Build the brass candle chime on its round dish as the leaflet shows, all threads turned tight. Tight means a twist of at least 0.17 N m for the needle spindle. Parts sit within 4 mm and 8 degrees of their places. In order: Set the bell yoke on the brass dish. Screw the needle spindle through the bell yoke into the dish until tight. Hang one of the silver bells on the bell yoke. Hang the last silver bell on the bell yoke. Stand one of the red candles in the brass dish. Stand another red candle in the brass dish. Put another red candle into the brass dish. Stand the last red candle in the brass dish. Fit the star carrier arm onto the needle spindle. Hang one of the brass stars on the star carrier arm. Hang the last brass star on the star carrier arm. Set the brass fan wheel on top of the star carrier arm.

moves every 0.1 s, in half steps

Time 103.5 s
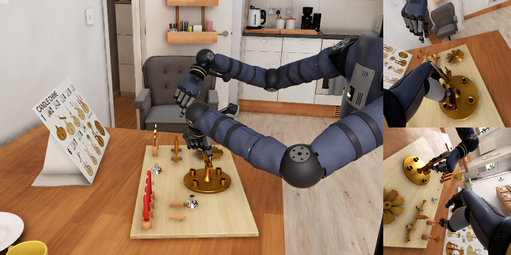C520 R494599564457590498489492401018t515523624i516570625m507543575r490540566l479539559e583581616 L514618514524596514527507404007t519468624i515437625m507455563r490457556l478458551e559584427

hold
L503498500500506500500t494470486
hold
hold
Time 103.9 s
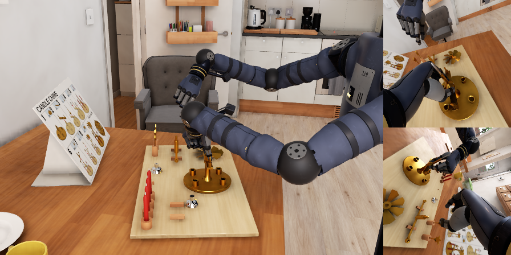C520 R494599564457590498489492401018t515523624i516570625m507543575r490540566l479539559e583581616 L514618514526596512520507402007t520468624i515437625m507455563r490457556l478458551e558583428

Lt498476491i505525490
Lt497490497i502510497
Lt500501500i500499500
Lt499502500i500498500
Lt499503500i500497500
Lt500503500i500497500
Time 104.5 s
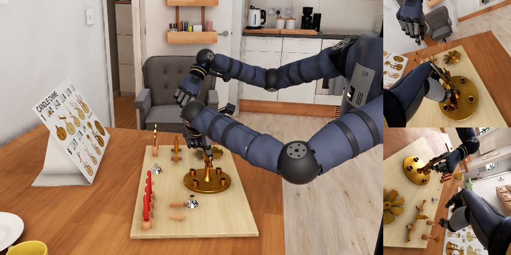C520 R494599564457590498489492401018t515523624i516570625m507543575r490540566l479539559e583581616 L514618514526596512519507402011t520471624i515435625m507455563r490457556l478458551e558583429

Lt498506500i500494500m500501505r500501502l500500502
Lt497505500i500497500m500501506r500502506l501502505
Lt496503500i500498500m500500506r500502504l501503505
Lm500500506r500502506l500502504
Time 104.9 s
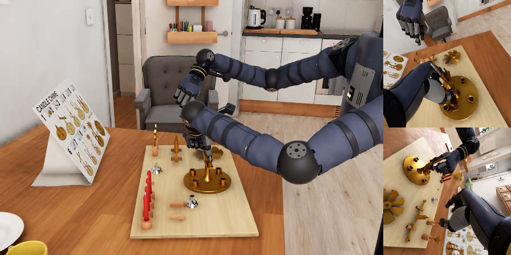C520 R494599564457590498489492401018t515523624i516570625m507543575r490540566l479539559e583581616 L514618514526596512519507402019t517477624i515430625m507456569r490459560l479460555e558583429

Lm499500505r500501505l500500503
Ll500500502
Lt499500500m500500502r500500502l500500502
Lm500500501
Ll501500501
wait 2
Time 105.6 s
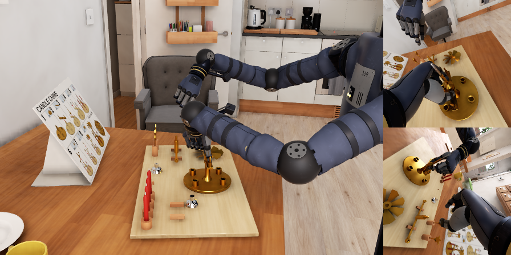C520 R494599564457590498489492401018t515523624i516570625m507543575r490540566l479539559e583581616 L514618514526596512519507402019t515477624i515429625m506457574r490460566l479461559e558583429

L489486498t500501500i500499500
L476470495
L468458494498496504500
L466454488497494510500
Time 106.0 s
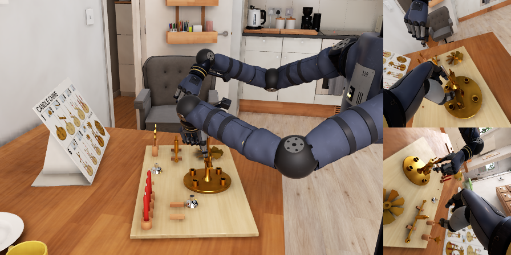C520 R494599564457590498489492401018t515523624i516570625m507543575r490540566l479539559e583581616 L510613513525596511520506402020t515478624i515428625m506457574r490460566l479461559e556580430

L471456462493490518500e497468462
L480466433491486524500t500496500i500503500
L489480416489484528500i500504500
L498494414489484528500
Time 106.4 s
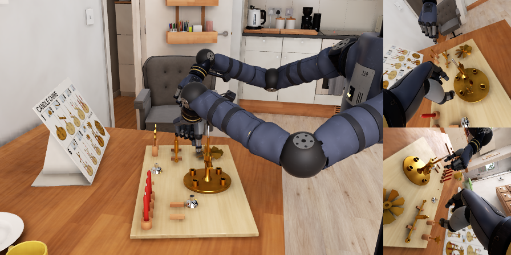C520 R494599564457590498489492401018t515523624i516570625m507543575r490540566l479539559e583581616 L504606501507600507528504404017t515475624i515430625m506457574r490460566l479461559e558575418

L503506418489484528500t500495499i500505499
L507514422487484530500t500499500i500501500
L508520424487482530500t500496499i500504499
L510524423489482528500t500502501i500499501
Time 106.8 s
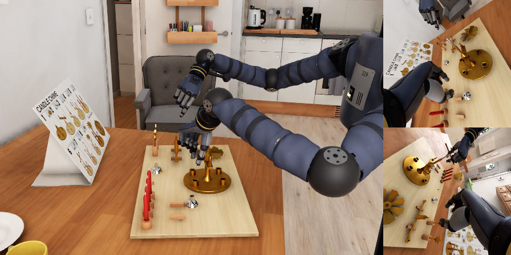C520 R494599564457590498489492401018t515523624i516570625m507543575r490540566l479539559e583581616 L504608483485599497540503408012t515472624i516433625m506457574r490460566l479461559e568576401

L509534426489484528500t500497500i500503500
L509544428489484528500t500502501i500499501
L509560441489484528500t500502500
L509570456489486526500i499498500
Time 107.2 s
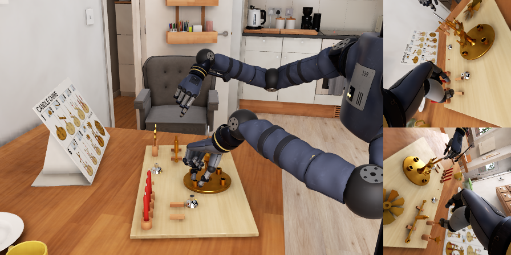C520 R494599564457590498489492401018t515523624i516570625m507543575r490540566l479539559e583581616 L505617468465593486550506414013t515473624i516433626m506457574r490460566l479461559e580579389

L506564475492490516500
L501548492494494509500
L500528500
hold
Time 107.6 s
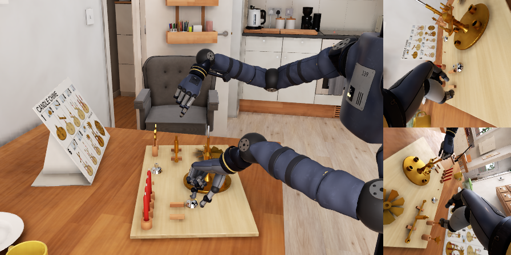C520 R494599564457590498489492401018t515523624i516570625m507543575r490540566l479539559e583581616 L506628464459589480554506416014t515474624i515432625m506456574r490460566l479461559e585585388

hold
hold
L494490519501504502500
L490482543501510502500e471496522
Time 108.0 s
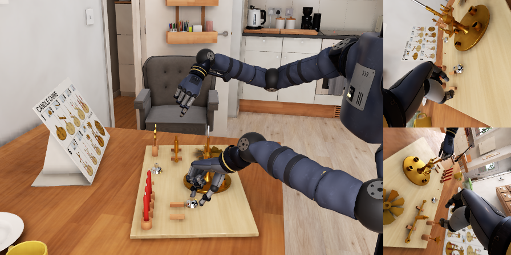C520 R494599564457590498489492401018t515523624i516570625m507543575r490540566l479539559e583581616 L505627467458589482552507415014t515474624i515432625m506456574r490460566l479461559e584585389

L486478565498514501500e458496537
L485482576498516501500
L490504557500514500500
L495526526500508500500
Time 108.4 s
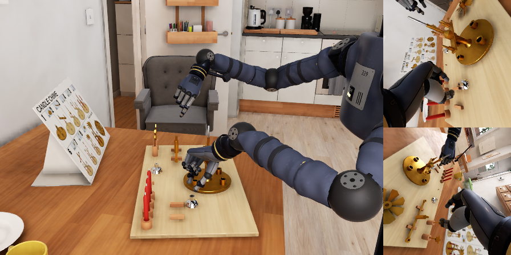C520 R494599564457590498489492401018t515523624i516570625m507543575r490540566l479539559e583581616 L503626480456589485543506410014t515474624i515432625m506456574r490460566l479461559e576585397

L499524506
L501508502
hold
hold
